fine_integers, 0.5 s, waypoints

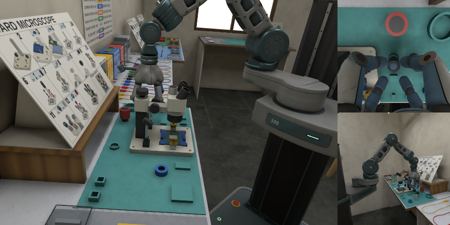R 361 -410 857, 0 0 -100, -100 -2 0, 40, tips 0 -30 157, 30 0 157, 0 29 157, -30 0 158. Base. Camera 868 204 1215, -64 -63 -43, -72 69 7
36119,-40993,85743,22418,-21973,10,3974,0,-2958,15749,2993,0,15730,0,2916,15717,-2967,0,15762,0,0,0

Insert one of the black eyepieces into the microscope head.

36158,-41017,82593,22433,-21967,26,3985,0,-2980,15769,3001,0,15725,0,2906,15722,-3035,0,15768,2,-1,-2
